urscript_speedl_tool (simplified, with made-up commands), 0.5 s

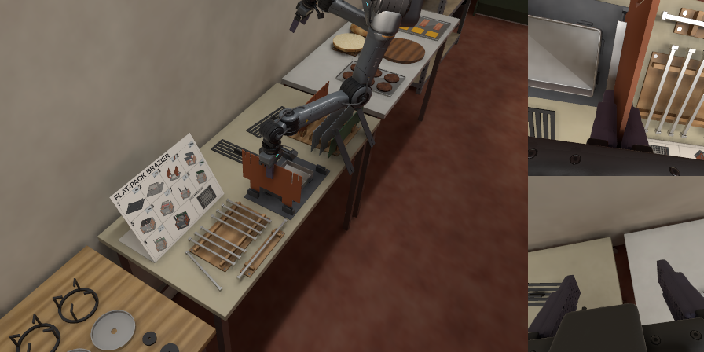R 167 1044 2166, -33 92 22, 56 0 83, 94. L 25 1223 1282, 0 100 0, -55 0 -83, 7. Base. Camera 1389, 0 69 72, 100 0 0

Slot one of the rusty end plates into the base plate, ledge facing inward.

right: speedl(in_tool([0.000, 0.000, 0.000, 0.00, 0.00, 0.00]), a=5)
right: rq_move(0)
left: speedl(in_tool([0.000, -0.002, 0.063, -0.01, 0.01, 0.00]), a=5)
left: rq_move(255)
set_base([0.000, 0.000, 0.000])
